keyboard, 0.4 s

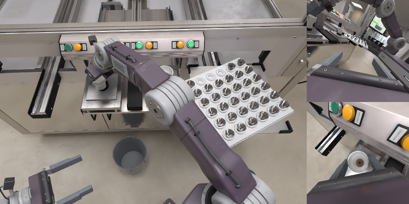R -232 631 529, -40 85 35, 66 0 75, 72. L -223 648 145, 86 14 48, 50 -25 -83, 110. Camera 1632, 0 84 54, 100 0 0

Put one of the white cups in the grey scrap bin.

R> d2 r5 s3 i2 j2 x6
